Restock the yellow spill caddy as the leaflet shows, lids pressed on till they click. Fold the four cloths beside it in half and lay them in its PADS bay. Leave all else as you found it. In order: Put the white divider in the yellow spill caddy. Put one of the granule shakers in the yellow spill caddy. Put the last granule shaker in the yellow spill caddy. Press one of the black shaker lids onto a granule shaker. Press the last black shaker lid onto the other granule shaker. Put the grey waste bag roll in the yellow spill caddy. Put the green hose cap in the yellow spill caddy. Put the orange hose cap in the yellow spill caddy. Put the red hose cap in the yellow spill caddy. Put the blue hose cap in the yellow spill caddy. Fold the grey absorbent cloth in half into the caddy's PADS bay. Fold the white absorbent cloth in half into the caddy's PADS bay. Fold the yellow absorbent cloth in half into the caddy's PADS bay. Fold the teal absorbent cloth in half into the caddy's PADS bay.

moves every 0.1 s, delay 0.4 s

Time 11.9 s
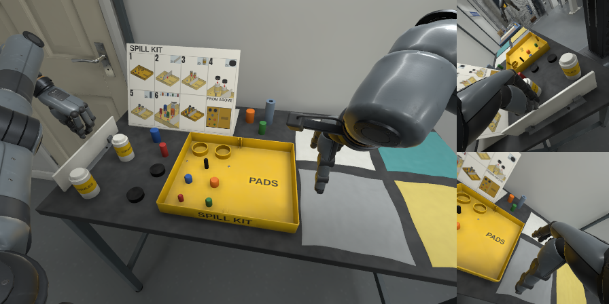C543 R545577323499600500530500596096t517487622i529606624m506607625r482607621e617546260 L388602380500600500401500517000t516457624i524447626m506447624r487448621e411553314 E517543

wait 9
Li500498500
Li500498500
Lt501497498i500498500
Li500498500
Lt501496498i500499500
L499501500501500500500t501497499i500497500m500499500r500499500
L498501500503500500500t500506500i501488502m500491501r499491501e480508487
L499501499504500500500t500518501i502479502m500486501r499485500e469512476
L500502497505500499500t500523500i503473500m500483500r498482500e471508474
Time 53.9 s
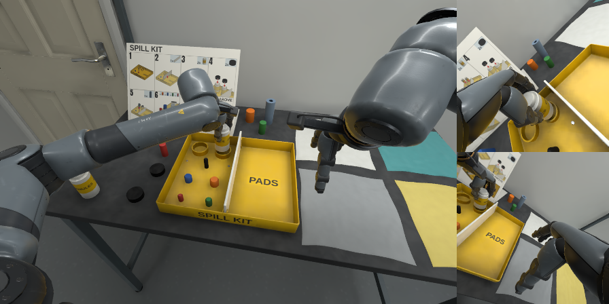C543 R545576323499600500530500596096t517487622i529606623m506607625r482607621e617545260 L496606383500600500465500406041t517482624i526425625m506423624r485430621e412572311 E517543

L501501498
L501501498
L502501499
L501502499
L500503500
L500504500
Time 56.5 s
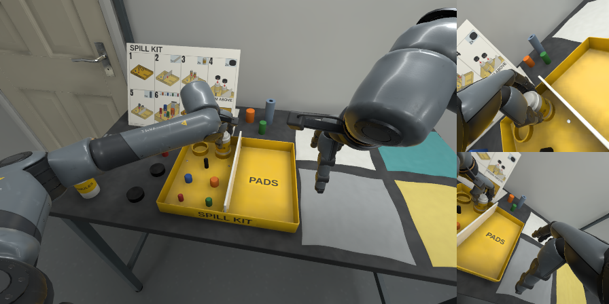C543 R545576323499600500530500596096t517487622i529606623m506607625r482607621e617545260 L497612383500600500465500406041t517482624i526425625m506424624r485430621e412575310 E517543

Lt500495500i500503500m500502500
Lt500501500i500499500m500500499
Lt500501500i500499500m500499500r500499500
Lt500501500i500498500m500498500r500497500
Lt500502500i500498500m500498500r500496500
Lt500505500i500496500m500496500r499494500
Lt500510500i501491500m500490500r499486500
Lt500510500i501490500r499486500
Lm500494500
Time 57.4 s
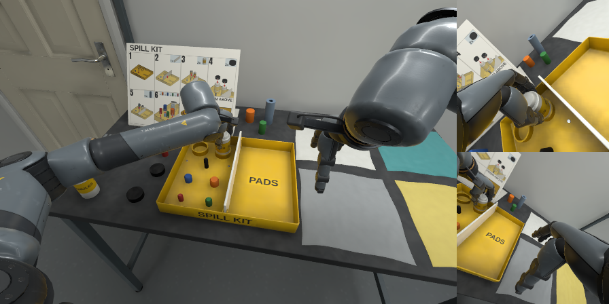C543 R545576323499600500530500596096t517487622i529606623m506607625r482607621e617545260 L497612383500600500465500406045t517484624i526423625m506422625r485429621e412575310 E517543

Li500497500
hold
hold
hold
Lt500499500
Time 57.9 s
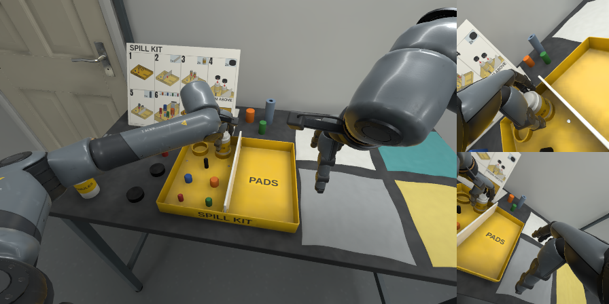C543 R545576323499600500530500596096t517487622i529606623m506607625r482607621e617545260 L497612383500600500465500406066t517494624i527412625m506412625r484413621e412575310 E517543

Lt500503500i500497500m500497500r500496500
L500492499i500496500m500496500r500495500
L500482499
L500472500
L499466500
L495468498
L489474495500501500500
L480484491500503500500
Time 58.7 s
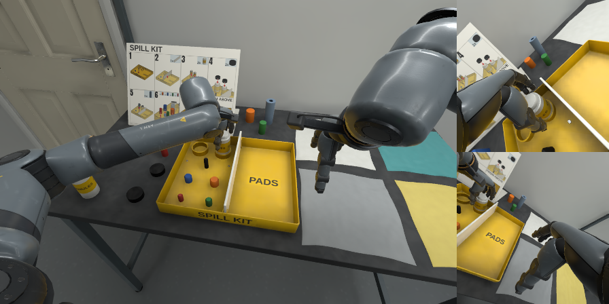C543 R545576323499600500530500596096t517487622i529606623m506607625r482607621e617545260 L497609383500600500465500406073t516498624i528408625m506408625r483408621e412573311 E517543

L471494488500504500500
L466499486500504500500
L465500486499504500500e469483474
L465500486499505500500
L465500486500505500500
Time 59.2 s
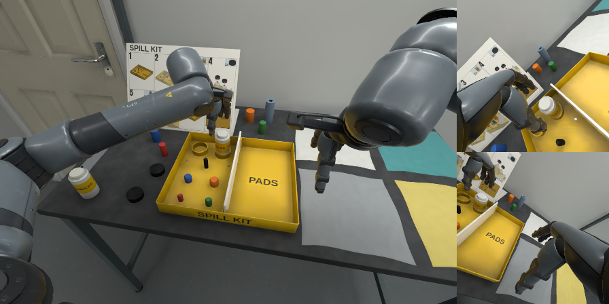C543 R545576323499600500530500596096t517487622i529606623m506607625r482607621e617545260 L491594381500600500463500407074t516498624i528408625m506408625r483407621e408567310 E517543

L465500485500504500500
L465500485500504500500
L469500487500504500500
L474500489499503501500
L477500490499503501500
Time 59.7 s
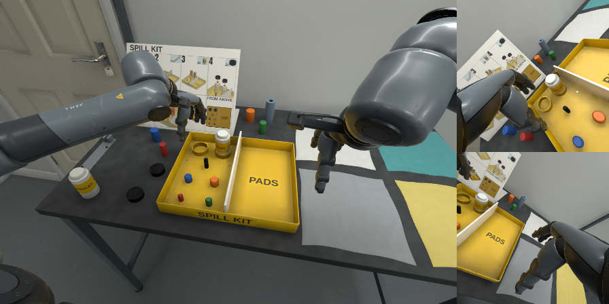C543 R545576323499600500530500596096t517487622i529606623m506607625r482607621e617545260 L472594373500600500455500411074t516498624i528408625m506408625r483407621e391558294 E517543

L480501491500504500500e523412478
L483501491500503500500e528427483
L480498493500502500500e517462485
L477500492500503500500
L470500490500503500500
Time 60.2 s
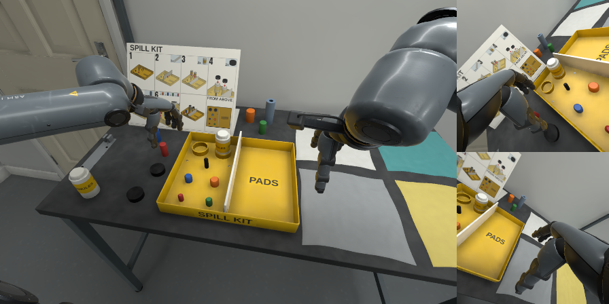C543 R545576323499600500530500596096t517487622i529606623m506607625r482607621e617545260 L456594366500600500449500414074t516498624i528408625m506408625r483407621e385533277 E517543

L465500486499503500500
L465500485499504501500
L466500485500505501500
L465501485500505500500
L465501486499505500500
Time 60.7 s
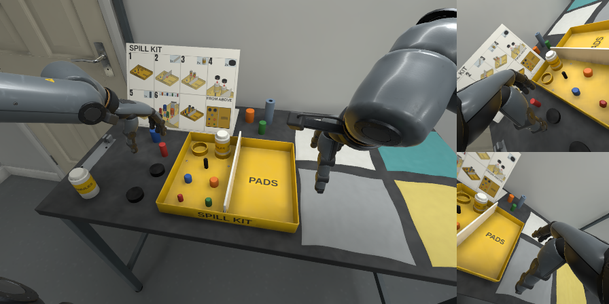C543 R545577323499600500530500596096t517487622i529606623m506607625r482607621e617545260 L444595361500600500444500417074t516498624i528408625m506408625r483407621e394509268 E517543

L465501486499505500500
L465501485500505501500
L465500485500505501500e495507485
L466501486499505501500e494510486
L467503487499504500500e493512488
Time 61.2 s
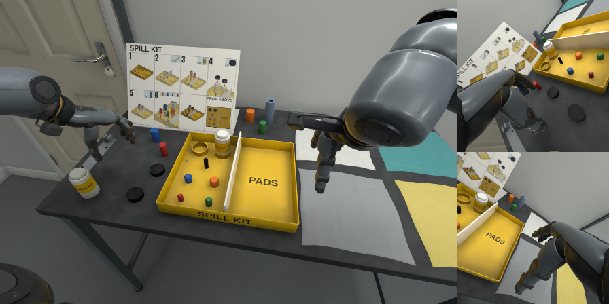C543 R545577323499600500530500596096t517487622i529606623m506607625r482607621e617545260 L424595353501600500438501422074t516498624i528408625m506408625r483407621e392509257 E517543

L472508489499504500500
L481518493
L490527496
L496533499
L499533500
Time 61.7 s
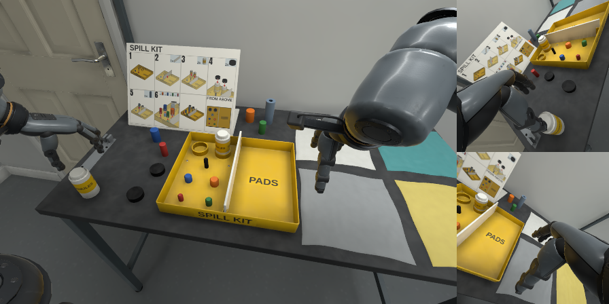C543 R545576323499600500530500596096t517487622i529606623m506607625r482607621e617545260 L405595345500600500431501428074t516498624i528408625m506408625r483407621e389513248 E517543

L500525500
L500515500
hold
hold
hold
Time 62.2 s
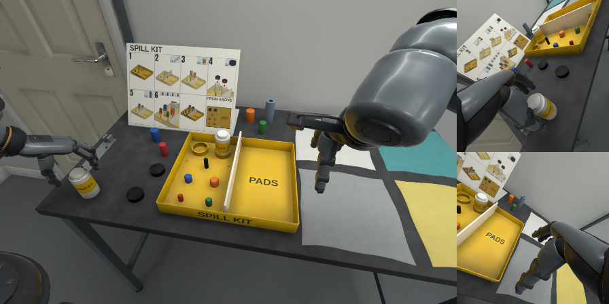C543 R545577323499600500530500596096t517487622i529606623m506607625r482607621e617545260 L400610343500600499429500429074t516498624i528408625m506408625r483407621e386517253 E517543

L500500500
hold
hold
L501500500
hold
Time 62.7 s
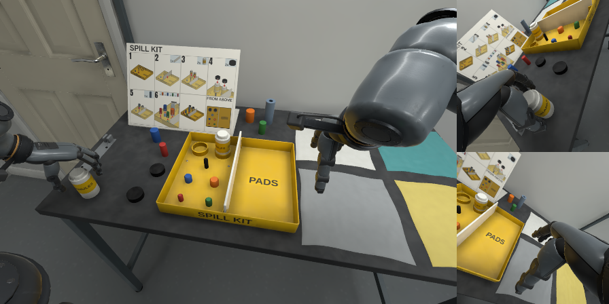C543 R545576323499600500530500596096t517487622i529606623m506607625r482607621e617545260 L400614343500600500429500429074t516498624i528408625m506408625r483407621e386518254 E517543

hold
L501500500m500502500r500501500
L502500499t500495500i499506500m500507500r501506500
L502500499t500490500i499511500m500512500r501511500
L502500499i499511500m500512500r501511500
Lt500491500i499511500m500506500r501511500
Lt500492500i500504500m500505500r500505500
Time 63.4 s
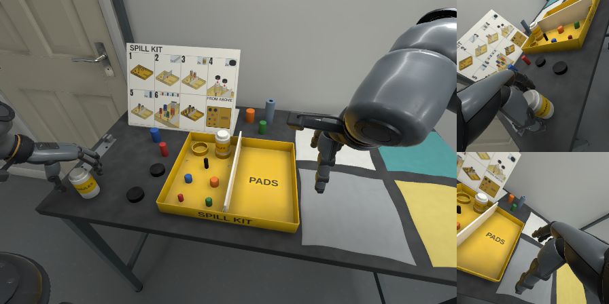C543 R545576323499600500530500596096t517487622i529606623m506607625r482607621e617545260 L400614343500600500429500429073t516498624i528408625m506409625r483408621e386518255 E517543

Lt500502500i500501500m500501500r500504500
Lt501498499i500503499m500504499
Lt501493499i499507499m500505499
Lt501486498i499510499m500506499r501507500
hold
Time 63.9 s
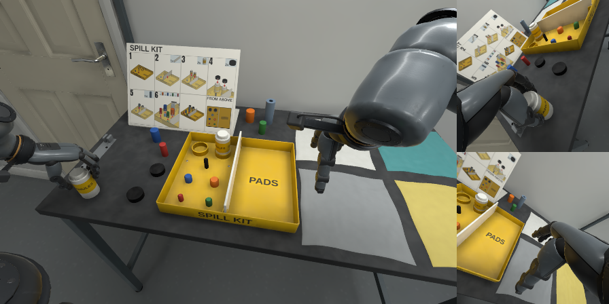C543 R545576323499600500530500596096t517487622i529606623m506607625r482607621e617545260 L401614343500600500429500429047t516485624i526422625m506422625r485422621e386518254 E517543

Lt501487498i499508499m500507499r501507499
Lt501490499
Lt501493499i500506499m500506499
Li500505499r500501500
Lt501487498i499507499m500506499
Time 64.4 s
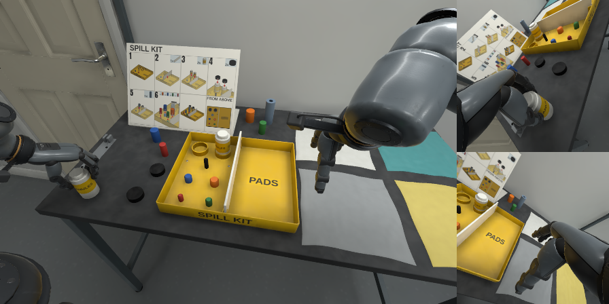C543 R545576323499600500530500596096t517487622i529606623m506607625r482607621e617545260 L401614343500600500429500429041t517483623i526426625m506424624r485429621e386518254 E517543

Lt501486498
Lt501485498i499508499m500507499r500501500
hold
hold
Lt500487498
L500498500t500489499i500506499m500506499
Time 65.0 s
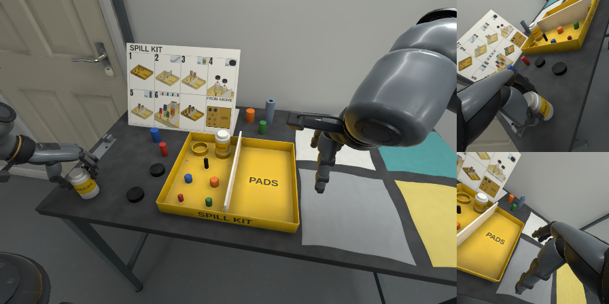C543 R545576323499600500530500596096t517487622i529606623m506607625r482607621e617545260 L401614343500600500429500429041t517484623i526427625m506425625r486432621e386518254 E517543

L500491500t500491499i500505499m500505499
L500482500i500504499
L501473499t501492499
L501468499t501493500
L502468501
L504471502t501490499
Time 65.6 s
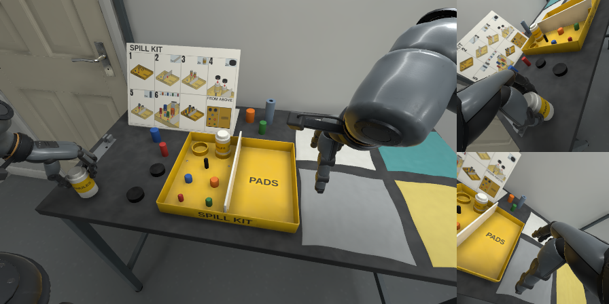C543 R545577323499600500530500596096t517487622i529606623m506607625r482607621e617545260 L401612343500600499429500429041t516484623i526427625m506426625r486433621e386517253 E517543

L512480507500499500500t501489499
L520489511500497500500t501490499
L526495514500495500500t501491499
L529499516500495500500
L529500517500495500500t500492499
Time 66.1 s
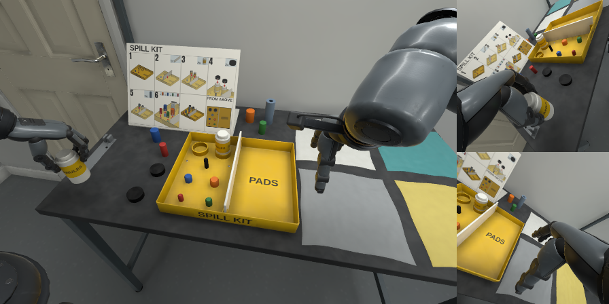C543 R545576323499600500530500596096t517487622i529606623m506607625r482607621e617545260 L402596344500600500430500429042t517485624i526428625m506426625r486433621e388514247 E517543

L529500517501495500500
L529499516501495500500i500503500
L530499516500495500500
L530500516500496500500t501490499
L529500517501495499500t501492499
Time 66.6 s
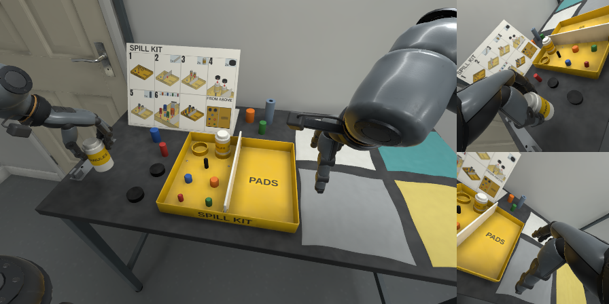C543 R545576323499600500530500596096t517487622i529606623m506607625r482607621e617545260 L417594352500600499436499423042t517485624i526427625m506426625r486433621e389513253 E517543

L529499516501495499500m500504499
L529499516500495500500t500494499
L529499516500495500500
L529499517501495500500
L528500517501495500500t500491499
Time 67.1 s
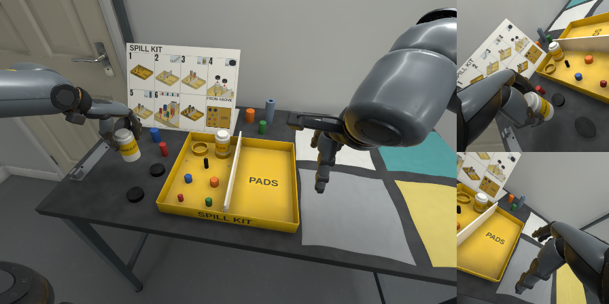C543 R545576323499600500530500596096t517487622i529606623m506607625r482607621e617545260 L433594361500600500443500418042t517485624i526427625m506426625r486433621e389515263 E517543

L528500516501495500500t501490499i500504499m500505498
L529499516500495500500t501489499
L530499517500495499500t501490499
L529500517501495500500t501488499i500505499
L529500516501496500500t501487499i500506499m500506499
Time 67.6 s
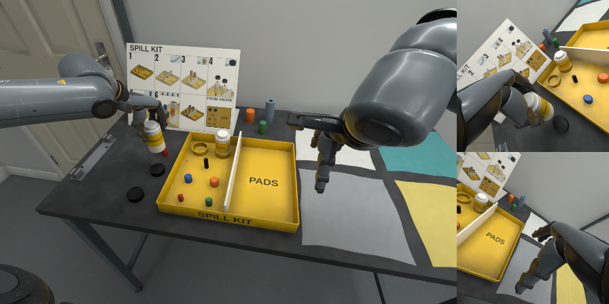C543 R545576323499600500530500596096t517487622i529606623m506607625r482607621e617545260 L449594371499600500451500413042t517485623i526427625m506426625r486433621e386527276 E517543

L530499516500496500500t501486498
L529500516500495500500t501487498
L526504514500496500500t501489498i500505499
L521509511501497500500t500491499i500504499m500506498
L512518507501498500500t500492499
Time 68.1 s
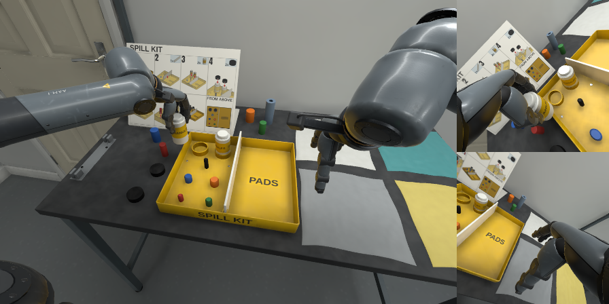C543 R545576323499600500530500596096t517487622i529606623m506607625r482607621e617545260 L466594380500600500459500409041t517484624i526427625m506426625r486433621e390546292 E517543

L505524503
L501522500t501489499
L500515499t501486498i500506499
L500507499t501485498m500506498
L500501500
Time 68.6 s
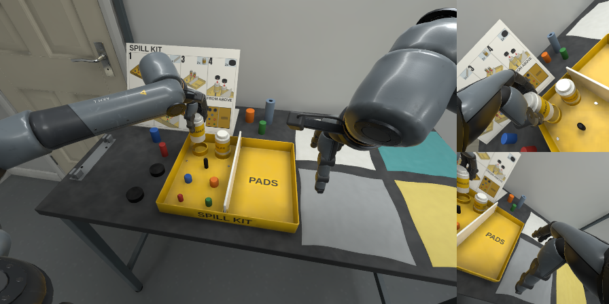C543 R545577323499600500530500596096t517487622i529606623m506607625r482607621e617545260 L477600386499600500465500406041t517485624i526427624m506426625r486433621e399557304 E517543

Lt501487498
hold
hold
hold
hold
hold
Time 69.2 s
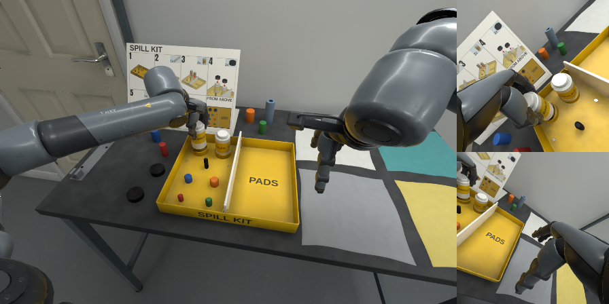C543 R545577323499600500530500596096t517487622i529606623m506607625r482607621e617545260 L477606386500600500465500406041t517484623i526427624m506426624r486433621e399561304 E517543

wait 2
L500501500
L501502500
L501503500
L500503500
L500503500
L500503500
L500503500
L500504500
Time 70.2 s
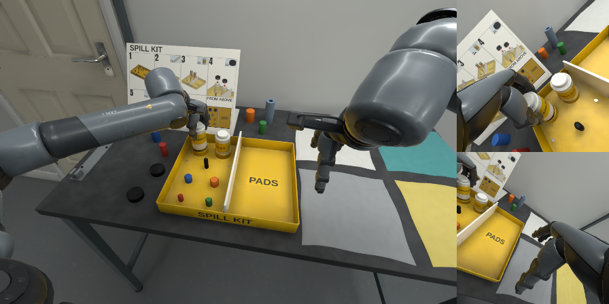C543 R545577323499600500530500596096t517487622i529606623m506607625r482607621e617545260 L477607386500600500465500406041t517484623i526427624m506426624r486433621e399561304 E517543

L500504500
L500504499
L500503499
L500503500
L500504500
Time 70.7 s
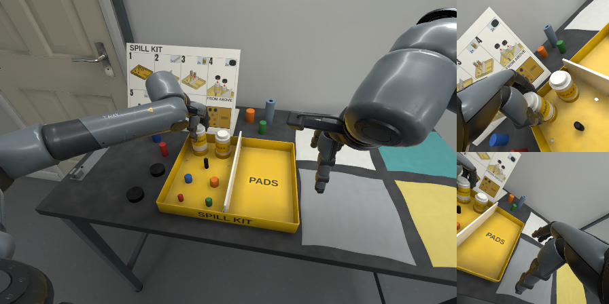C543 R545577323499600500530500596096t517487622i529606623m506607625r482607621e617545260 L477609387500600500465500406041t517484623i526428624m506426624r486433621e400562304 E517543

L500504500
L500503500
L500503499
L500503499
L500503500
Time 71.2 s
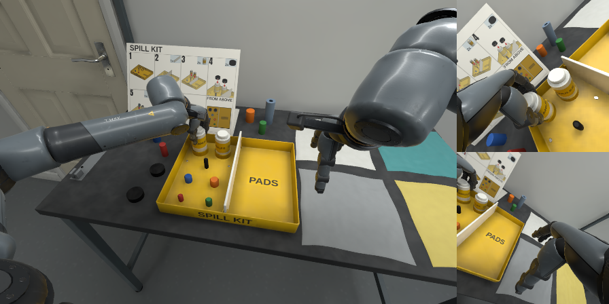C543 R545577323499600500530500596096t517487622i529606623m506607625r482607621e617545260 L477611387500600500465500406041t517484623i526427624m506426624r486433621e400563304 E517543

L500504500
hold
L500500500
Lt500486498i500507499m500508498
L500500500i500507499
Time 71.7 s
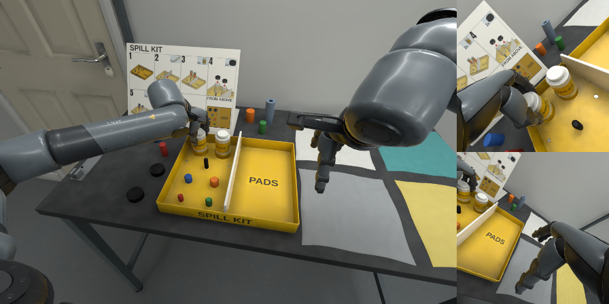C543 R545576323499600500530500596096t517487622i529606623m506607625r482607621e617545260 L477613387500600500465500406041t517484623i526427624m506426624r486433621e400564304 E517543

Li500507499
Lt501486498i500507499
hold
Lm500507498
Lt501494499i500503499m500503499
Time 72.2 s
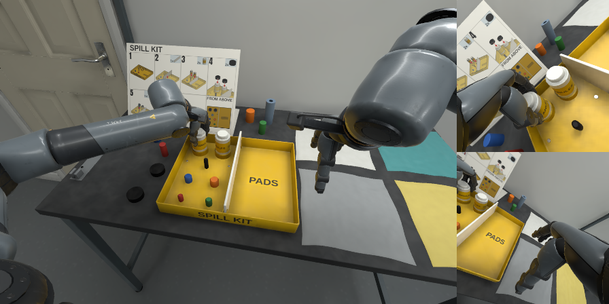C543 R545577323499600500530500596096t517487622i529606623m506607625r482607621e617545260 L477613387500600500465500406041t516484623i526428625m506426624r486433621e400564304 E517543

Lt500501500i500499500m500500501
Lm500499500r500499500
Lt500501500i500498500m500498500r500498500
Lt500502500i500498500m500498499r500497500
Lt500503500i500497500m500497500r500496500
Lt500508500i501490500m500491500r499487500
Lt500506500i501490500m500491500r499486501
Li501492500r499487500
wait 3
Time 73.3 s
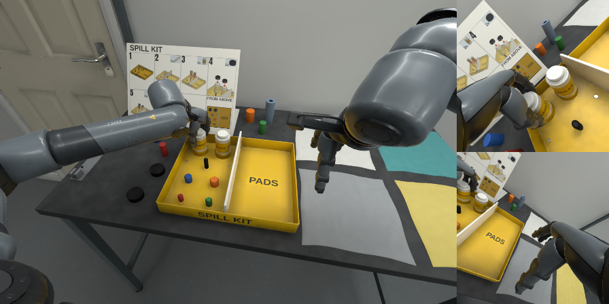C543 R545576323499600500530500596096t517487622i529606623m506607625r482607621e617545260 L477613387500600500465500406056t516491623i527419625m506418625r485424621e400564304 E517543

hold
L500492499t501498500i500501500m500501500r500501500
L500483499
L500475500
L499472499
L495475496
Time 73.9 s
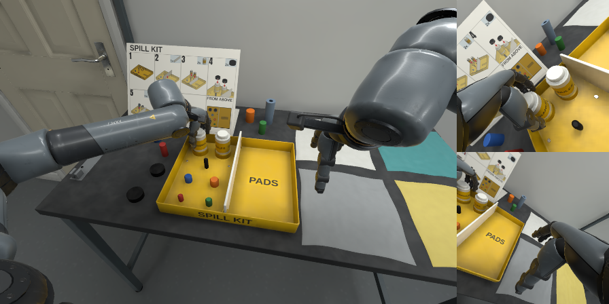C543 R545576323499600500530500596096t517487622i529606623m506607625r482607621e617545260 L477613387500600500465500406063t516493623i527414625m506414624r484414621e400564304 E517543

L490482492
L484490488
L478497484
L475500482500499500500
L475501481
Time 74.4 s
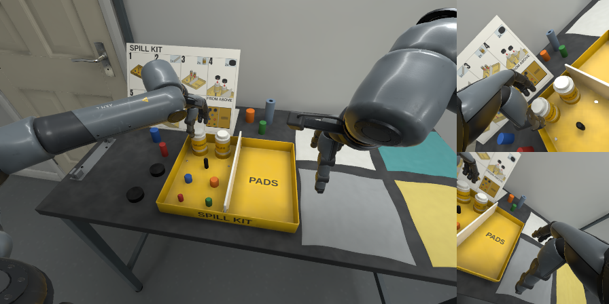C543 R545577323499600500530500596096t517487622i529606623m506607625r482607621e617545260 L476601386500600500465500406060t517492623i527415625m506415624r484415621e398559303 E517543

L475502481
L475501482
L475501482
L475501481
L476502482
